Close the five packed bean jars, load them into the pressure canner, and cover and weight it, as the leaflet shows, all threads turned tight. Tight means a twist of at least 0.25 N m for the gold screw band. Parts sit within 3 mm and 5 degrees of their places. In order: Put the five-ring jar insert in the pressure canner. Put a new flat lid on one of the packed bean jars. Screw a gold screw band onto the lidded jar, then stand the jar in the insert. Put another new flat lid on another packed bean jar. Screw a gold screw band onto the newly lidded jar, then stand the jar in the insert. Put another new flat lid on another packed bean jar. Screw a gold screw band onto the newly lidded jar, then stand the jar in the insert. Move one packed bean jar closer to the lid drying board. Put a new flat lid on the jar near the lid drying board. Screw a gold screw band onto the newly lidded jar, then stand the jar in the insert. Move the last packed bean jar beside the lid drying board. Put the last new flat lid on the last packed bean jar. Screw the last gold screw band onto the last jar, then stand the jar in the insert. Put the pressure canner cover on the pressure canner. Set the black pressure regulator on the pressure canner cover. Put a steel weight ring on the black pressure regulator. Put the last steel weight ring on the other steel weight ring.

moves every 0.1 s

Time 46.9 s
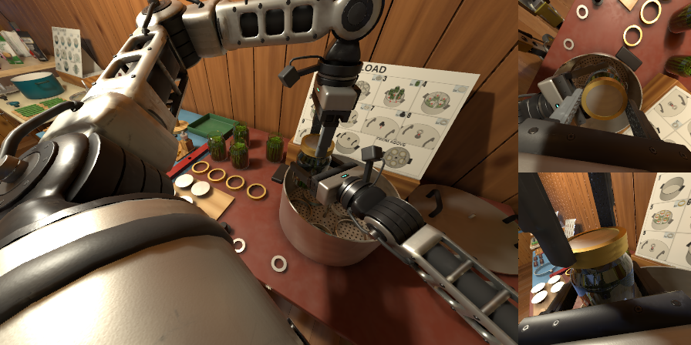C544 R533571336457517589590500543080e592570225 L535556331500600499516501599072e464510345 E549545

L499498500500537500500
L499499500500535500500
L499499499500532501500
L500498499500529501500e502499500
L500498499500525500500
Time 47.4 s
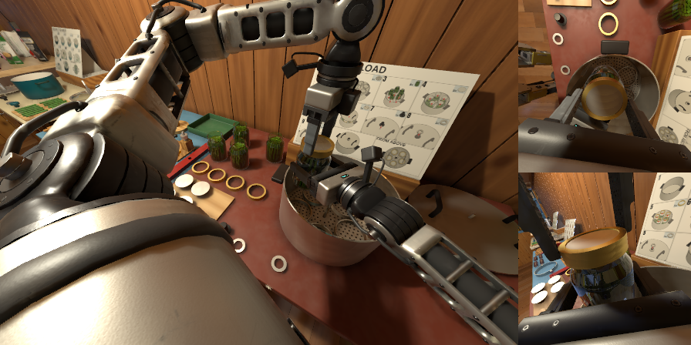C544 R533571336457517589590500543080e592570225 L535556331500600499569501572072e465512346 E549545

L499498499500517500500
L499498499500508500500
hold
hold
L499498499500508501500
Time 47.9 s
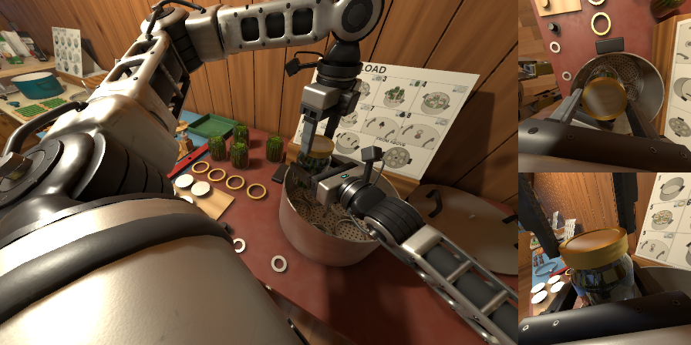C544 R533571336457517589590500543080e592570225 L535556331500600499578500563072e465512346 E549545

L499498499500516501500
L500498499500512500500
L499498499
hold
hold
L499498499500505501500
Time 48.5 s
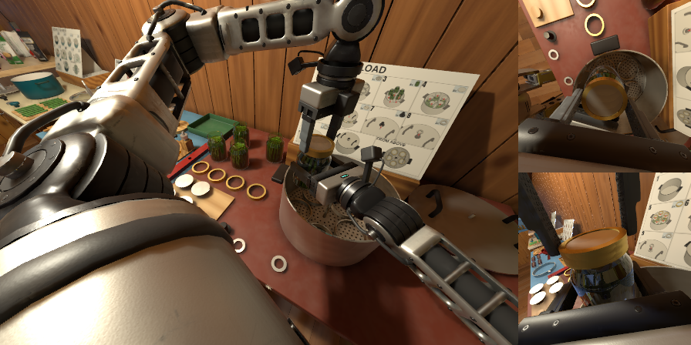C544 R533571336459517589591499542080e592571225 L535556331500600500585500553072e465512346 E549545

L499498499500508501500
hold
L499498498500504500500
hold
hold
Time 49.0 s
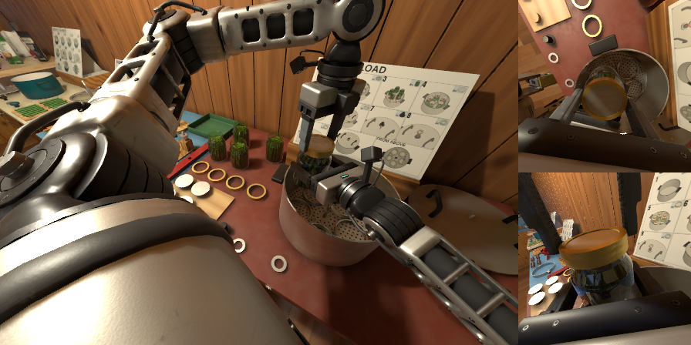C544 R533571336459517590591499541080e591572225 L535556332500600500588500548072e465513346 E549545

R500500500500500500500 L499499499
hold
hold
hold
R499499499500499500526
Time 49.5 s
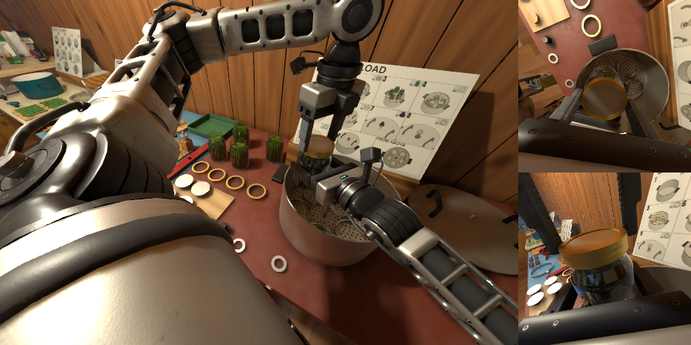C544 R533571336460517590591499540080e591573224 L535557332500600500588500547072e465513346 E549545

hold
hold
hold
R500499499
R505498489499497501500
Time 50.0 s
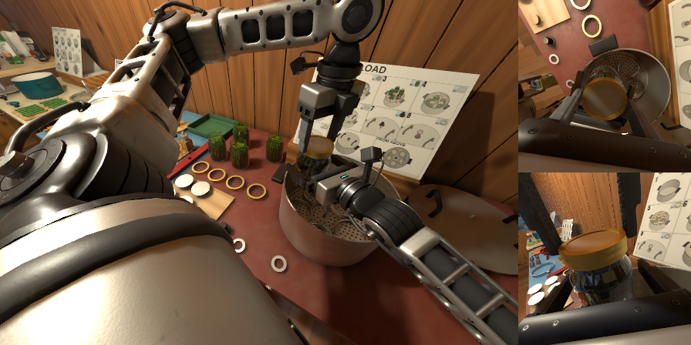C544 R533571336460517590591499541106e591572224 L535557331500600500589500546072e465513346 E549545

R511496475 L500498499
R516494465 L500511499
R518492460 L499528499
R519492459e522489460 L499542500
R519492460 L500548499
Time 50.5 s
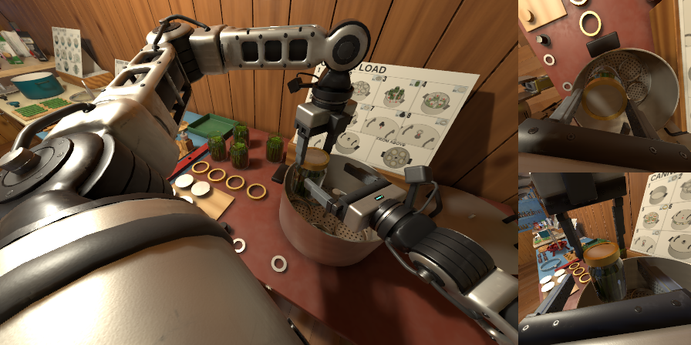C544 R542568318457517589590500543106e602568208 L535568331500600500589500546072e464517347 E549545

R516492465 L500550499
R512494473 L499547499e501517502
R507497484 L499537500e502512501
L500526500e502508501
R500500499 L500518500e503506500
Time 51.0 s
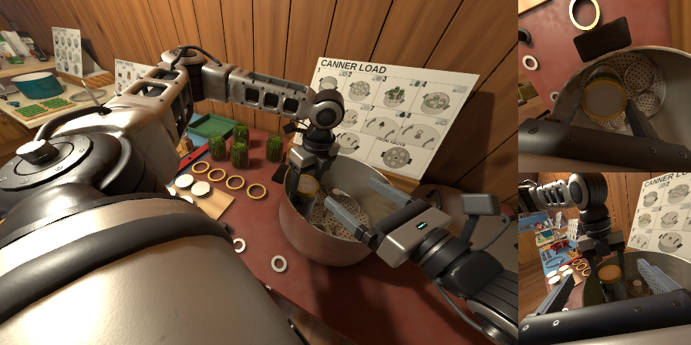C544 R547566306457517589590500543106e607564195 L535592331500600500589500546072e465527348 E549545

L500515499e503504500
L500509499
R500498500
hold
hold
L499499501
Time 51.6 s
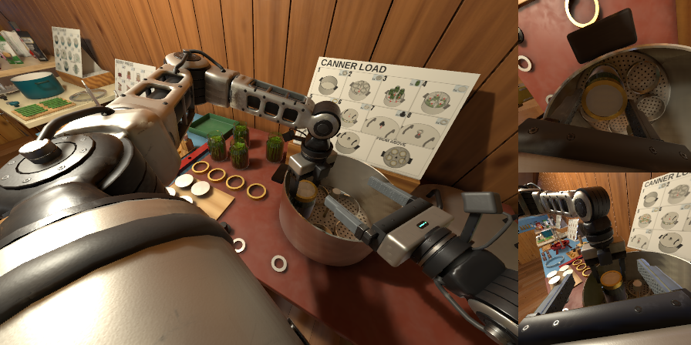C544 R547565306457517589590500543106e607563195 L535596331500600500589500546072e466527348 E549545

hold
L499499501
hold
hold
L500501500500500500510
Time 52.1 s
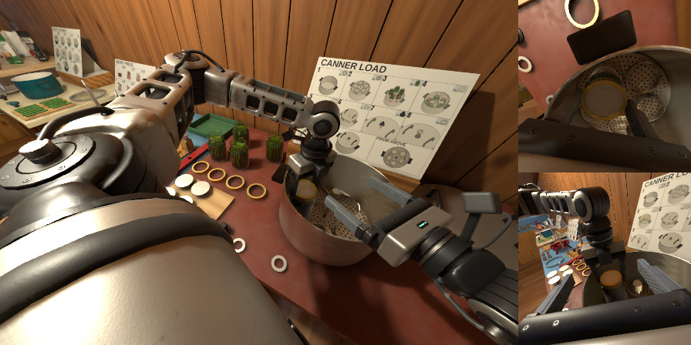C544 R547565306457517589590500543106e607563195 L535596331500600500589500546073e466527348 E549545

hold
hold
hold
L499498500
L497487500
L494474500500498500500
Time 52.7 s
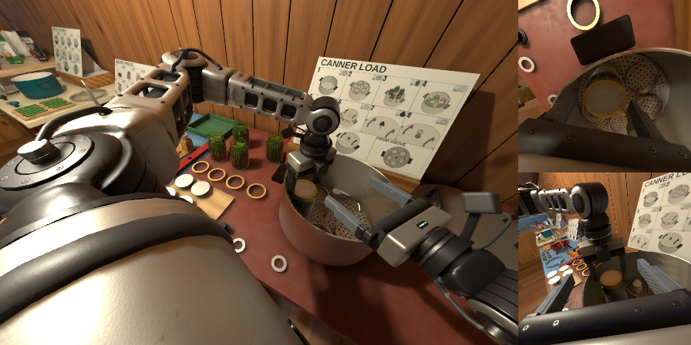C544 R547565306457517589590500543106e607563195 L534593332500600500588500547082e465527348 E549545

L483462501500489500500
L470457502500479500500
L456461502500471500500
L448470503499466501500
L442480503499462501500
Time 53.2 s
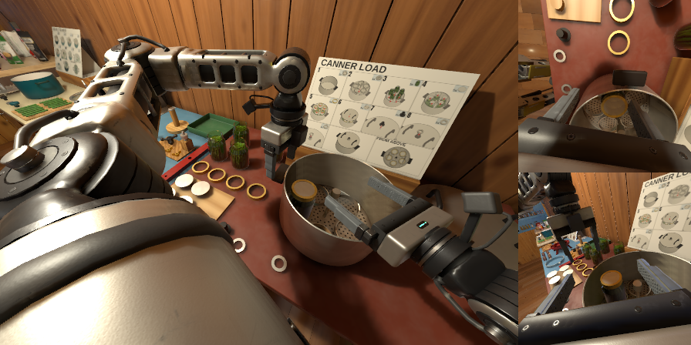C544 R547565306457517589590500544106e607563195 L513573333501600500557500582082e445523344 E549545

L439487503500458501500
L438492503500456501500
L439496504499454501500
L440499504499453500500
L440502503500453501500e454525450
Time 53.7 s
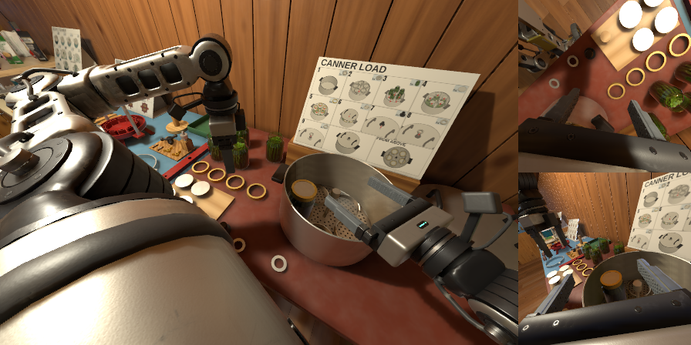C544 R547565306457517589590500544106e607563195 L480570335501600500477500597082e413531325 E549545

L440507503500453501500e459517444
L441512503499453500500e461499436
L441517503499454501500e469489436
L443523504500455501500e480494442
L449533504500457501500e487501450
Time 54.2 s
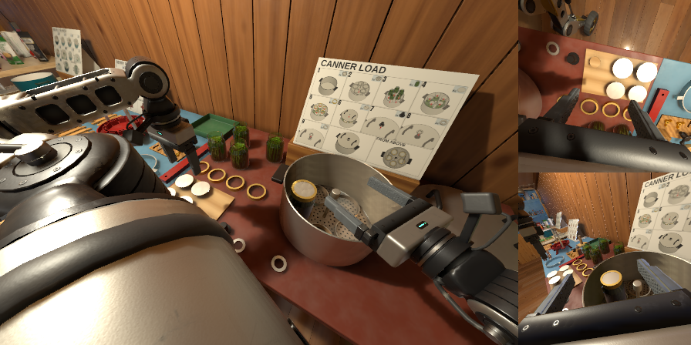C544 R547565306457517589590500544106e607563195 L449580336501600500411501545082e395533292 E549545

L457542502500461501500e492503460
L468549502500465501500e496505474
L477552501500470501500e499508486
L488545501501478500500e500507494
L495534500501486500500e501507500
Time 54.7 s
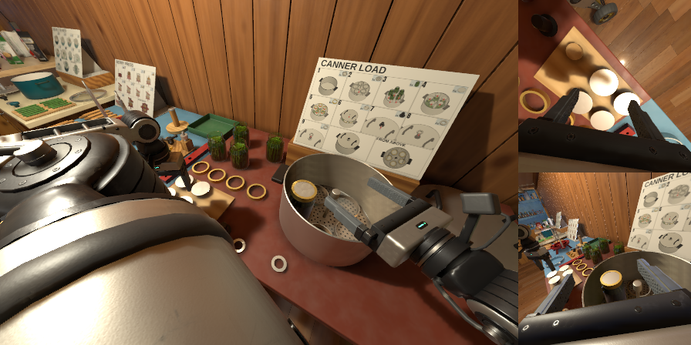C544 R547566306457517589590500543106e607563195 L436603337500600500400500494082e394537280 E549545

L499518500
L500506500500498500500
hold
hold
L502511499
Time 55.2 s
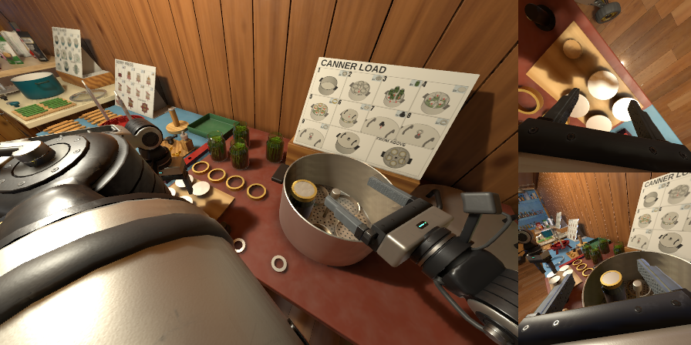C544 R547565306457517589590500543106e607563195 L436608337500600500401500488082e394538280 E549545

L503523498e501494511
L503526499e501493513
L501522499
L501517500
L500513500
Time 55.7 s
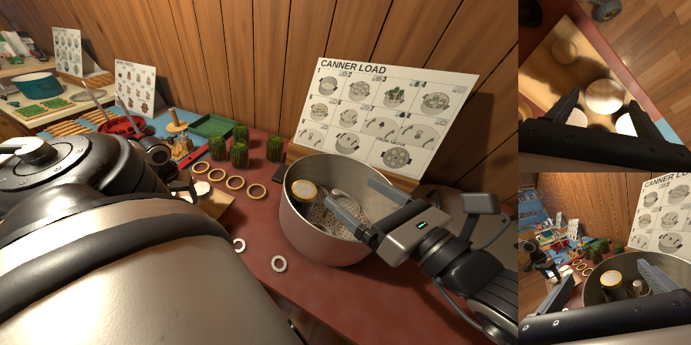C544 R547566306457517589590500543106e607563195 L437621336500600500401500488082e394537285 E549545

L500507500
hold
hold
L500500500500500500479
hold
hold
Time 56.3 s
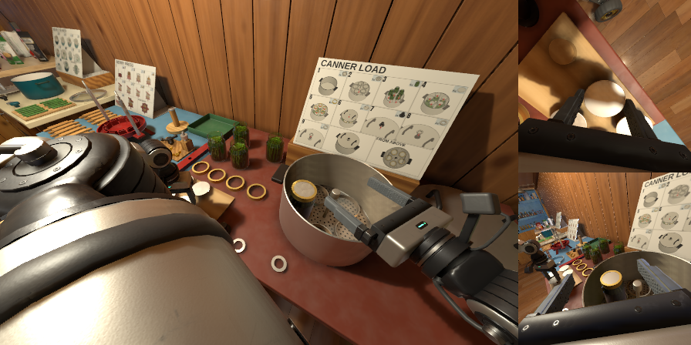C544 R547566306457517589590500543106e607563195 L437622336500600500401500488066e394537286 E549545

hold
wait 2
L501498501
L504490505
L508480511500499500500
L515474523500495500500e504503518
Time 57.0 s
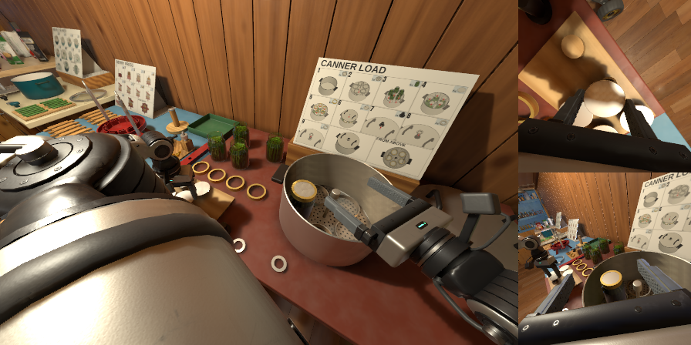C544 R547566306457517589590500543106e607563195 L439616340500600500401500486066e395536288 E549545

L523471533500490500500
L527471540500486500500
L529473542500484500500
L530474543500482500500e521500545
L530475543500480500500
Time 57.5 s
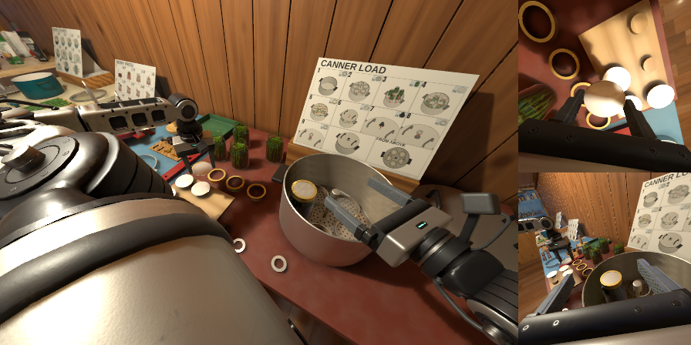C544 R547566306457517589590500543106e607563195 L454601362500600500409500458066e402537309 E549545

L530477544500479500500
L530478544501480500500
L531478544501481500500
L530478544501481500500
L530479543500483500500
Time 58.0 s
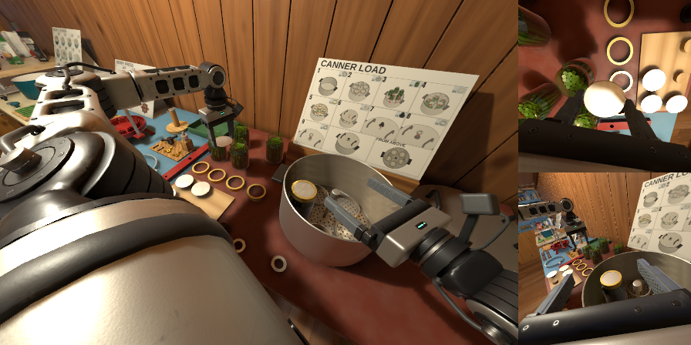C544 R547566306457517589590500543106e607563195 L471589386500600500431500428066e420530331 E549545

L528480541500486500500
L523484533501490500500
L516488524501494500500
L508494513501497500500
hold
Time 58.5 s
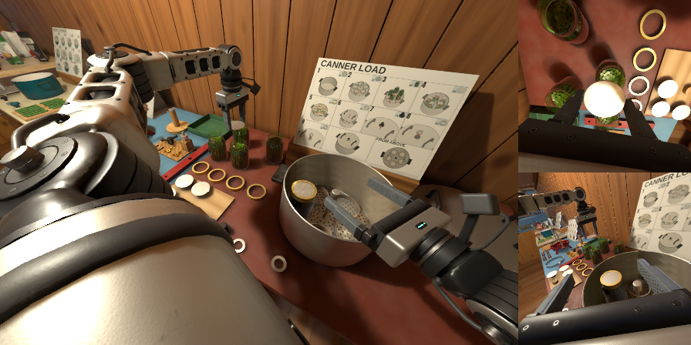C544 R547566306457517589590500543106e607563195 L480582399500600500441500419066e437525341 E549545

hold
L499500500
L500502499
L501511494
L502522488
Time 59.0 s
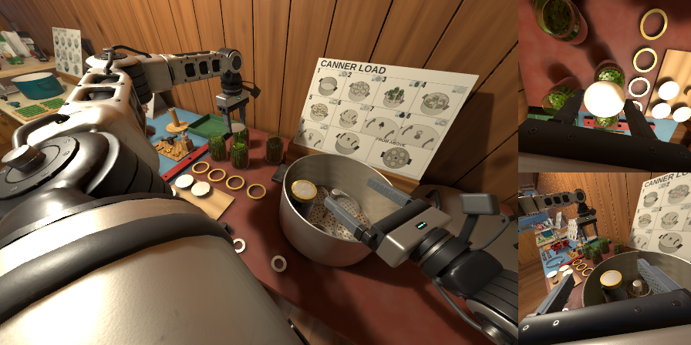C544 R547566306457517589590500543106e607563195 L480586397500600500441500419066e436526341 E549545

L502528489
L502528493
L501521496
L500513498
L500509500
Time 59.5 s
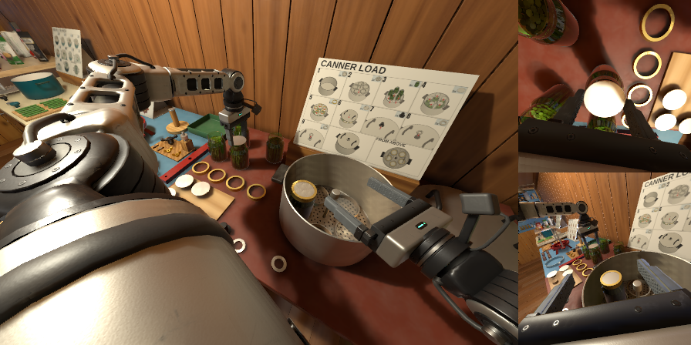C544 R547566306457517589590500543106e607563195 L481597394500600500441500419066e435528340 E549545

L500507501
L500504500
hold
hold
hold
L500500500500500500521
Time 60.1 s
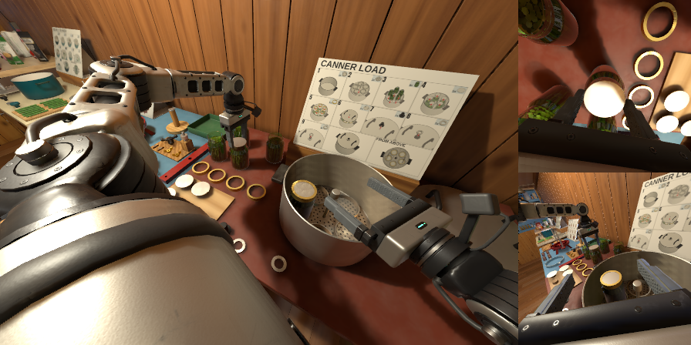C544 R547566306457517589590500543106e607563195 L481598394500600500441500419066e435529341 E549545

hold
hold
hold
L500498500
L499487496
L499477489500502500500
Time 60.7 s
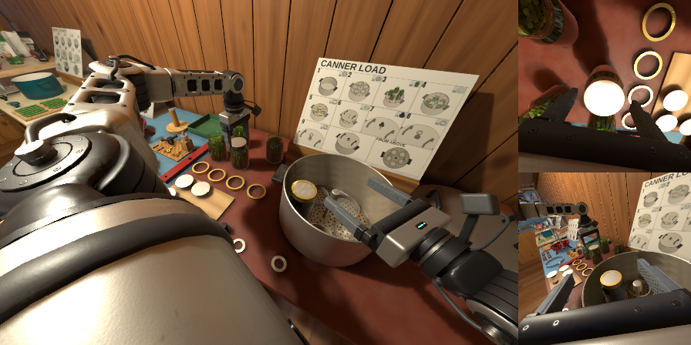C544 R547566306457517589590500543106e607563195 L481596394500600500441500419087e434528340 E549545

L498475471500509500500
L496482454500518500500
L495502447500525500500
L496523450500528501500
L497542463499528501500
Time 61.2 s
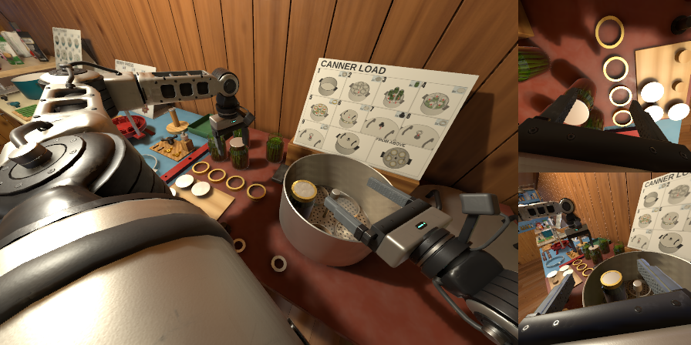C544 R547566306457517589590500544106e607563195 L479593372500600501417501444087e420530331 E549545

L498552477499526500500
L499548489499520500500
L500535495499512500500
L500519499500506500500
hold
